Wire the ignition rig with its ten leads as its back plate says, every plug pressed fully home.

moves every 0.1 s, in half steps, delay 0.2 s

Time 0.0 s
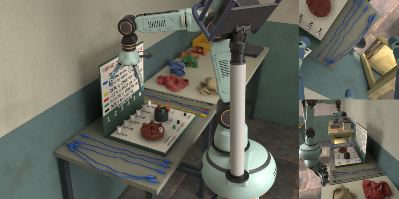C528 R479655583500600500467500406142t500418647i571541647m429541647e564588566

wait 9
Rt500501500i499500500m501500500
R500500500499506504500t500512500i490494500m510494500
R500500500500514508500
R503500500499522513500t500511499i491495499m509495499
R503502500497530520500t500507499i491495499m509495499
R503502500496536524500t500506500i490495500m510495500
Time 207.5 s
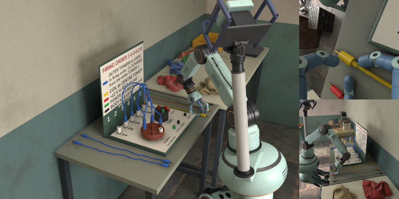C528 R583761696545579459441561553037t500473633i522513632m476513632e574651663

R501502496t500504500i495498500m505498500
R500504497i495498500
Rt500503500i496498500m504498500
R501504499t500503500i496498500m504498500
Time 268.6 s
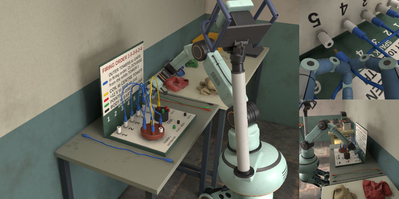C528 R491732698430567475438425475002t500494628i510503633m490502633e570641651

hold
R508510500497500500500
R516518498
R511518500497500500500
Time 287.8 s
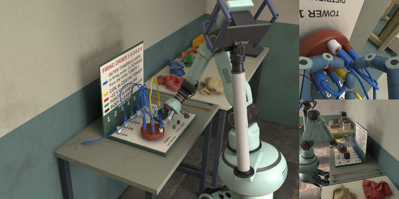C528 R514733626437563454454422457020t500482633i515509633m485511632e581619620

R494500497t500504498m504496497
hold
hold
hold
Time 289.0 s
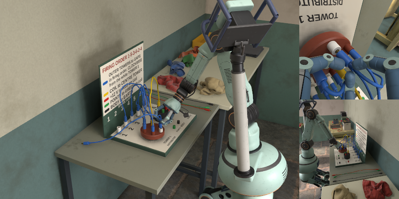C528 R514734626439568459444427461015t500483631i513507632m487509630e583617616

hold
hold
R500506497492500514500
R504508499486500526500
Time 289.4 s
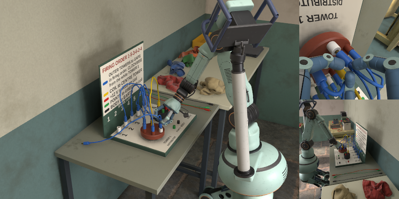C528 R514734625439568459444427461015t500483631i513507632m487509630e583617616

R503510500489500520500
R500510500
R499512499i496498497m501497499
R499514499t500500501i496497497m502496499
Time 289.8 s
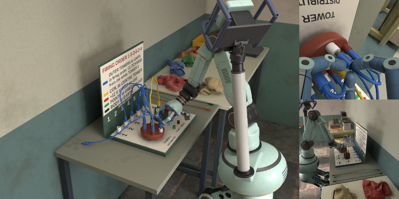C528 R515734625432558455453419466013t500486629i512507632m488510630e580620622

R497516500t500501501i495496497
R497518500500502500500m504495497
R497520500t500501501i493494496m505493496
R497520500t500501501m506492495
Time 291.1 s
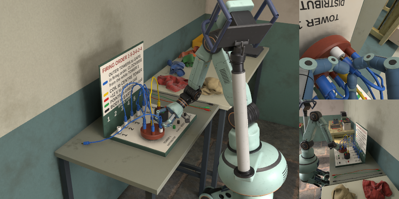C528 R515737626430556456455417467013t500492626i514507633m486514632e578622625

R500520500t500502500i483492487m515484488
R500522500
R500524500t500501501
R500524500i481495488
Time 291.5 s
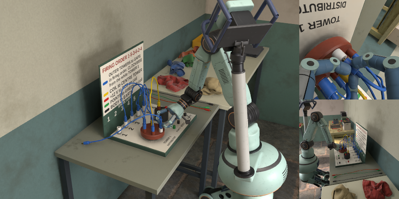C528 R516739626429555455456416467012t500494626i515505632m487517632e576623627

R497520500i481495488
Rm515484489
Rt500499503
hold
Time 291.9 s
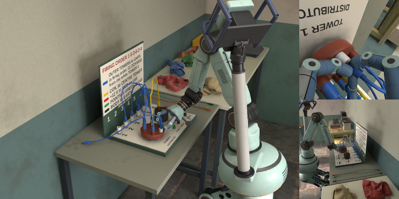C528 R516741626429555455456416467010t500497624i515503632m487515631e575625629

hold
R497504500t500499503
R497498500
Rt500500502i481496487m516484488
hold
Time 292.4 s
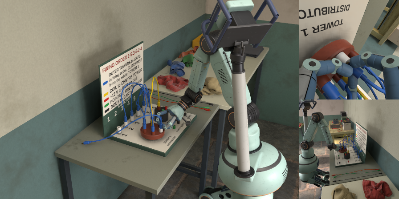C528 R516741626430555455456417467009t500497624i515502632m487515632e575624628

Rt500502501
Ri480497487
Ri481496487m517487487
R497502500t500498503i486499490m512490491
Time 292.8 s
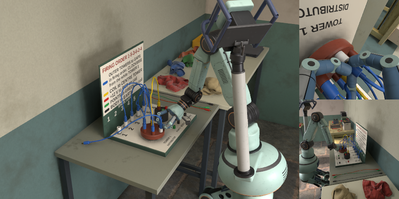C528 R516740626430555455455417468009t500496625i515500633m487513633e576624628

Rt500489506i496504496m503495497
R500502503t500484507i504509499m496499499
R503502503t500483507i506511501m495499500
R503500503i506511502m495499500
R503496503500500500500i503506501
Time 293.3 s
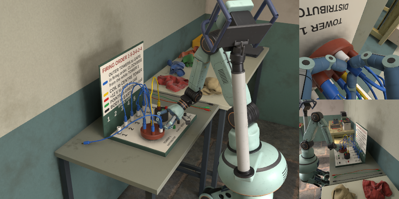C528 R516740626430555455455417467019t500484631i516504631m485514633e576624628

R500490503503502494500t500499500i500502500m496495499
R500486503505504486500t500501500m496493499
R499482501508504480500m496493499
R499480501508506477500m497494500
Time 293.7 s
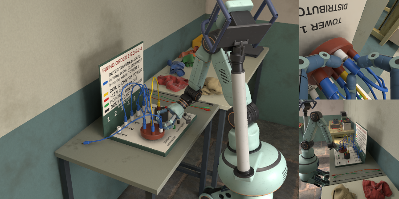C528 R516739626431558457452419466030t500477633i520511633m482514633e578622626

R499484501511508474500
R500488500512508470500m499496500
R499490501515508467500
R497492500516508463500m500497499
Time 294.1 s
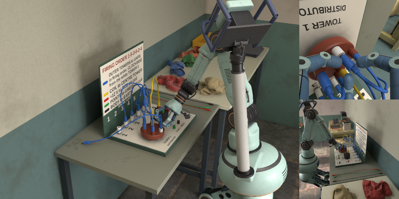C528 R516736625442573464437432463029t500478633i519511632m479510633e584617616

R494494500516510463500m501498499
R494496500518510464500
R494496497515508464500m501499499
R494496497515510464500
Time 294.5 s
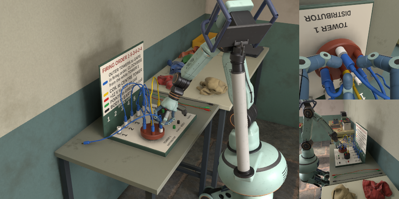C528 R516735625462590476419456461028t500478633i519511632m480509633e589614609

R496498499516510463500m501500500
R496500499516508463500m501501500
R494500500514508469500
R496500499511508474500m500501500
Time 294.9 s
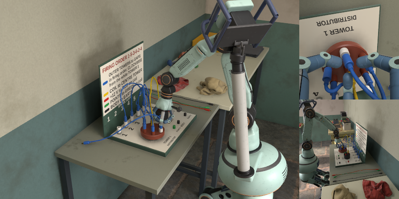C528 R516734625484598488410480462027t500478633i519511632m481508632e586615608

R499500499507504484500m500502501
hold
R500502500500500500500
Rm499503501
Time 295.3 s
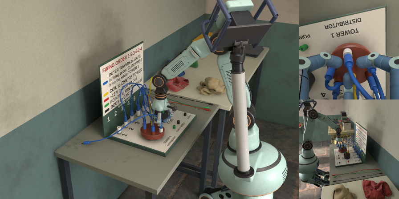C528 R515734625502600497406501465027t500478633i519511632m482509632e580617609

hold
Rt500505500i496498500m504499501
hold
R500504497t500505500i496498500m504498500
R500504497t500504500i496497500m505498500
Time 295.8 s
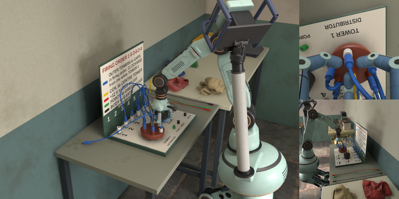C528 R516734625501600497406500466026t500479633i518511632m482509632e580617609

Rt500504500i496497500m505498500
Rt500504500i496497500m506498500
Rt500504500i496498500m506498499
Rt500499500i496498500m506498499
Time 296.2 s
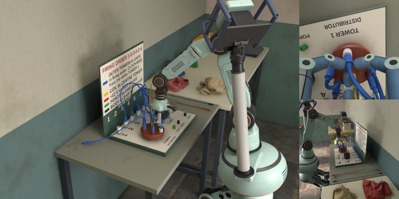C528 R515734625501600497406500466015t500485633i513508633m485507633e580617609

Ri499500500m506498499
Ri500500499m503499499
Rt500505498i495497496m506498496
R501504499i494497496
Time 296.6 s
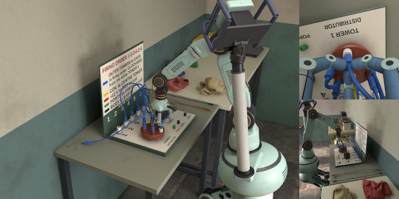C528 R515734625501600497406500466009t500486633i511506633m489505633e580617609

R501510499
R501514499t500503498i495497497m505498497
R501518499i494496497m505498497
R501522499t500503499i494496496m506497497
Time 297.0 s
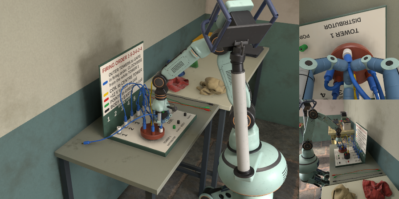C528 R515735625501600497406500466005t500489632i510506632m491504632e579617609

R501526499t500504499i493496496m507497497
R501528499
Rt500505499i492495496m508497497
Rt500506499i492495496m509496496
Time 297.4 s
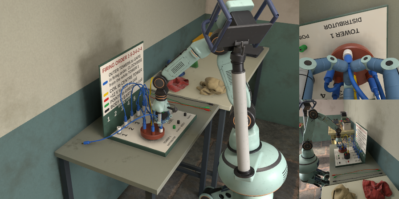C528 R516736625501600497406500466005t500489630i509505631m491504630e579618609

Rt500506498i491495495m509496495
hold
R499516496t500507497i490494493m511495494
R499506496
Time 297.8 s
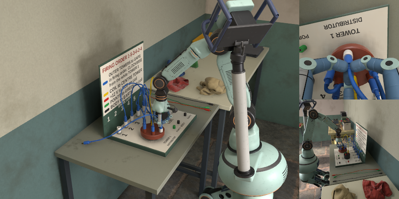C528 R516736626501600497406500466005t500489630i509505630m491504630e579618609

R500498497t500508497i489493493m512494493
R500498497t500509496i488493492m513494492
Ri487493490m513494490
Rt500510494i486492489m514493489
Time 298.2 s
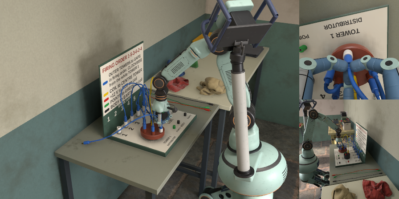C528 R516736626501600497406500465004t500489631i509505631m491504631e579618609

hold
Rt500511493i485491488m515492488
R499500499t500512492i484491487m516492487
R499498499
Rt500513491i483490485m517491485
hold
Rt500514490i482489483m519490483
hold
Rt500513490i482490484m518491484
Rt500507495i490494491m510495491
R500500497t500497499i501501498m499502498
Rt500492501i507504501m493506501
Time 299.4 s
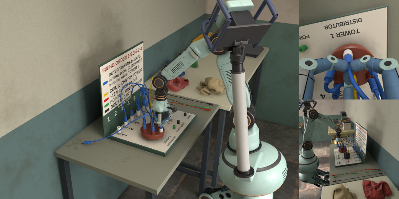C528 R516736626502600497406501465004t500489631i509505632m492504632e579618609

Rt500491501i508505501m492506501
Rt500493502i508504502m492506502
Rt500498501i503502501m493505502
Rm495505502
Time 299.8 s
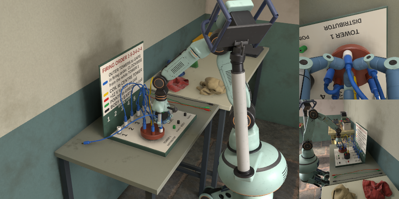C528 R516736625502600497406500466018t500482632i515509632m486507632e579617609

Rt500501500i499500500
hold
R496500501
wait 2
R514492500t500497500i503501500m495506502
R534480499m494507502
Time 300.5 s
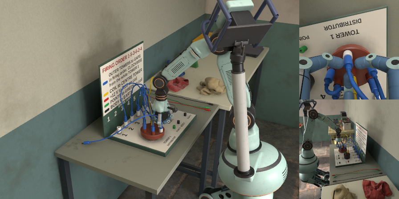C528 R516736625501600497406500466022t500481633i516510633m483509632e579617609

R557464496t500498500
R569448492m497500500
R562424476500508497500m500497499
R539408460500518494500m503496499
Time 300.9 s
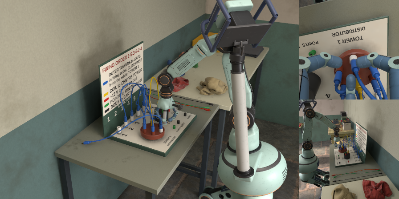C528 R524730625501600497406500465031t500479633i519511633m478516634e586615607

R498406459500536489500m504496499
R463410469500552486500m503497499
R442424480503558486500
R435436484504560487500
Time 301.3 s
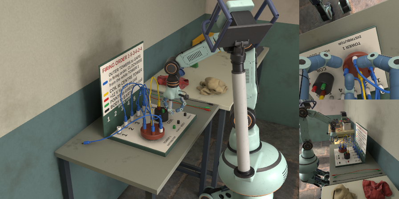C528 R529711617505600497401505485028t500479633i519511633m481512633e603611602

R428446488504562490500
R421454493504564493500
R414462497506564494500
R411472500507562496500
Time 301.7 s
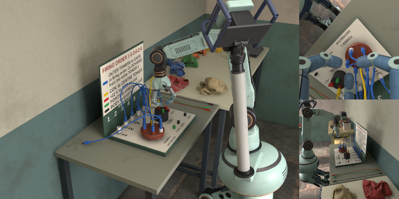C528 R517699614511599496403512523027t500479633i519511633m481511633e593613604

R407482501506564497500
R405490500506564500500
R407502499506562503500
R409512493506562503500
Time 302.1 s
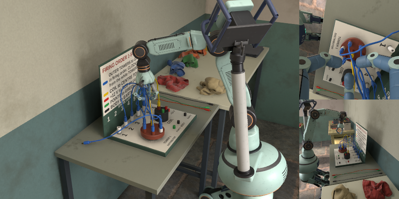C528 R499692614513599495425513565027t500479633i519511633m481511633e576618606

R411520489506562506500
R412526487504562507500
R418532487502562510500
R419536486500562511500
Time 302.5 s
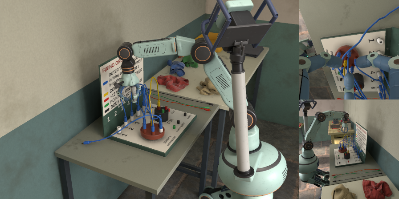C528 R477694613508599494468508594027t500479633i519511633m481511633e559627607

R422536483499560513500
R422538483497560514500
R423540484496560516500
R425540486495560517500
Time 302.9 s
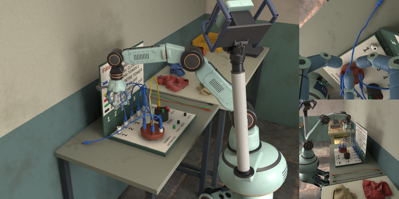C528 R459702609498600493513508599027t500479633i519511633m481511633e548636606

R426542487492560520500
R428546491488560521500
R432550498486558523500
R436554505483556523500
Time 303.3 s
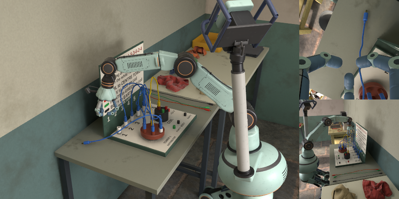C528 R443711606482598492553516583027t500479633i519511633m481511633e541644605

R442560511482556524500
R451564516479554524500
R461564523476552527500
R466568529475550529500
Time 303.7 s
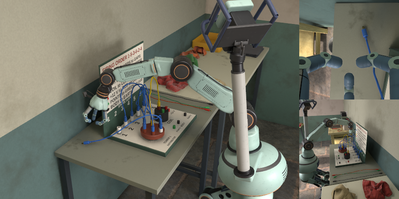C528 R429723608464593491578535552027t500479633i519511633m481511633e537649606

R468576533474544527500
R471584533475538526500
R479586530482528519500
R489580526490516510500
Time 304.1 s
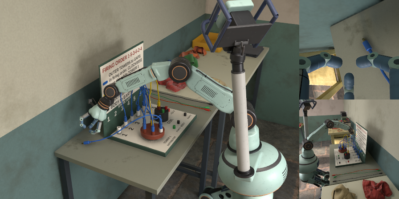C528 R421736613446584491582555518027t500479633i519511633m481511633e536651609

R497564511
R503546503
R504522501
hold
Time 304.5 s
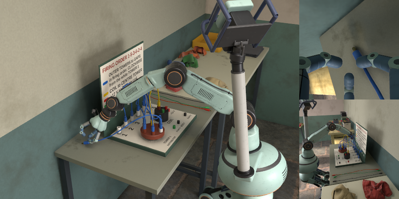C528 R418753617438578491578563502027t500479633i519511633m481511633e531659612

hold
hold
R503516500499500504500
R504530501499502507500
R503532503500502506500
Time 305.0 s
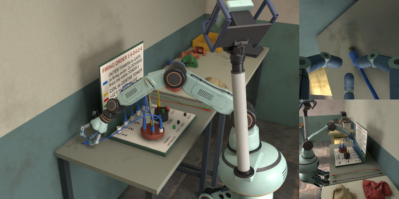C528 R418755617437577491578563502027t500479633i519511633m481511633e531660612

R501526501
R501516501
R500508500i500501500
hold
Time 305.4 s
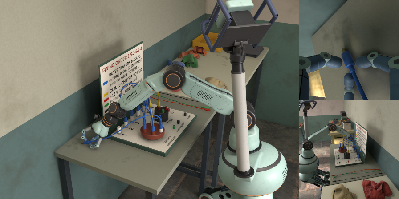C528 R419760618434575491575566501027t500479633i519511633m481511633e530662613

Ri501504501
Rt500505500i496501502m504498500
hold
Rt500505500i496500501m504498500
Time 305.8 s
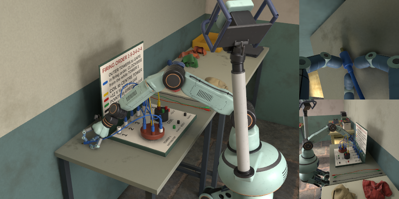C528 R419761618434575492575566502026t500479633i518508631m481511633e530663613

Rt500502500i495500500m504497500
Rt500498500i495499500m504497500
Ri499502500m504497500
R497506497t500501499i499501499m501500499
